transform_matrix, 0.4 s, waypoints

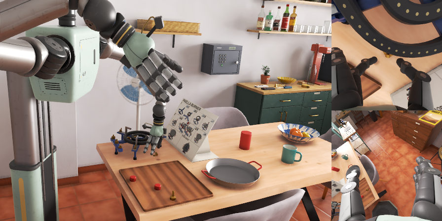R 495 -410 642, 79 9 -60, -4 -98 -19, 126, tips 0 -75 145, 23 74 147, 0 74 147, -23 74 147. L 368 469 52, -3 1 -100, 34 94 0, 45, tips 0 32 145, 23 -99 132, 0 -30 146, -23 -103 129. Base. Camera 538 -1171 789, -7 95 -29, 99 10 6
right matrix: 0.608 -0.038 0.793 0.495 -0.176 -0.981 0.088 -0.410 0.774 -0.193 -0.603 0.642; gripper: 0.126; thumb: 0.000 -0.075 0.145; index: 0.023 0.074 0.147; middle: 0.000 0.074 0.147; ring: -0.023 0.074 0.147
left matrix: -0.940 0.340 -0.030 0.368 0.340 0.941 0.006 0.469 0.030 -0.004 -1.000 0.052; gripper: 0.045; thumb: 0.000 0.032 0.145; index: 0.023 -0.099 0.132; middle: 0.000 -0.030 0.146; ring: -0.023 -0.103 0.129
base: 0.000 0.000 0.000

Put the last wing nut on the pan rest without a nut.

right matrix: 0.608 -0.037 0.793 0.497 -0.176 -0.980 0.089 -0.411 0.774 -0.194 -0.603 0.641
left matrix: -0.928 0.340 -0.154 0.375 0.335 0.941 0.053 0.466 0.163 -0.002 -0.987 0.049; index: 0.023 -0.102 0.129; middle: 0.000 -0.031 0.146
